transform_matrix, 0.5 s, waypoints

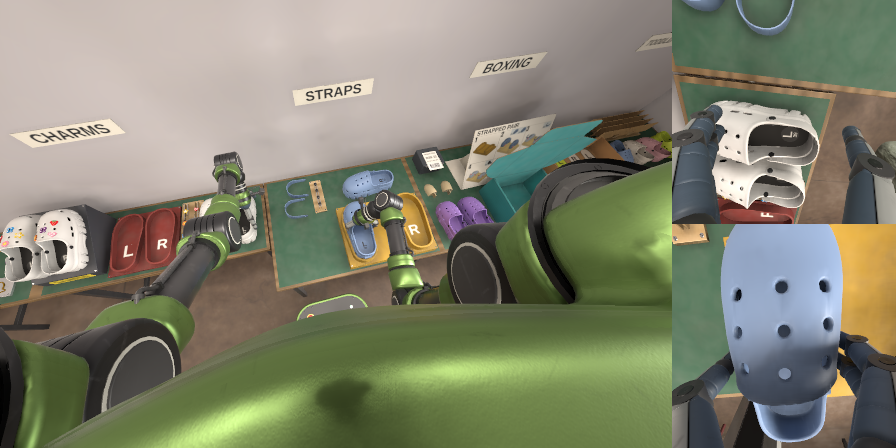R 431 -211 907, 11 -1 -99, -3 -100 0, 93, tips 0 -54 145, 12 58 147, -12 54 147. L 600 221 944, 0 0 -100, -100 0 0, 126, tips 0 75 145, 12 -74 147, -12 -74 147. Base. Camera 92 -15 1799, 39 -10 -92, -25 -97 0
right matrix: 0.994 -0.028 0.105 0.431 -0.028 -1.000 -0.005 -0.211 0.105 0.002 -0.994 0.907; gripper: 0.093; thumb: 0.000 -0.054 0.145; index: 0.012 0.058 0.147; middle: -0.012 0.054 0.147
left matrix: 0.000 -1.000 -0.003 0.600 -1.000 0.000 0.000 0.221 0.000 0.003 -1.000 0.944; gripper: 0.126; thumb: 0.000 0.075 0.145; index: 0.012 -0.074 0.147; middle: -0.012 -0.074 0.147
base: 0.000 0.000 0.000

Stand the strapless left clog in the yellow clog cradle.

right matrix: 0.999 -0.029 0.038 0.434 -0.029 -1.000 -0.002 -0.211 0.038 0.001 -0.999 0.889; gripper: 0.078; thumb: 0.000 -0.025 0.143; index: 0.012 0.032 0.147; middle: -0.012 0.030 0.146
left matrix: 0.000 -1.000 -0.001 0.600 -1.000 0.000 0.000 0.221 0.000 0.001 -1.000 0.944
